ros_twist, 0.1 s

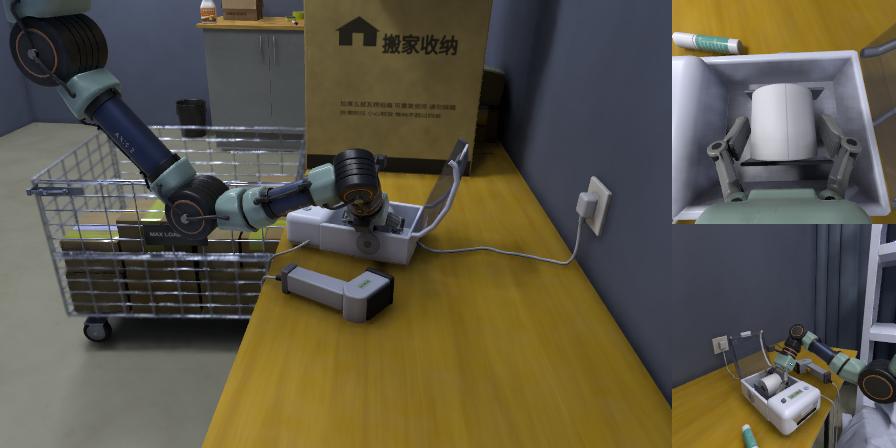R 556 64 36, 17 66 -73, 97 -24 0, 84. Base. Camera 550 -904 520, -7 89 -44, 100 8 1

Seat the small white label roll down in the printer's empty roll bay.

twist: {linear: {x: 0.002, y: -0.001, z: 0.038}, angular: {x: -0.07, y: -0.09, z: 0.00}}
gripper: {position: 0.084}
cmd_vel: {linear: {x: 0.000, y: 0.000}, angular: {z: 0.00}}
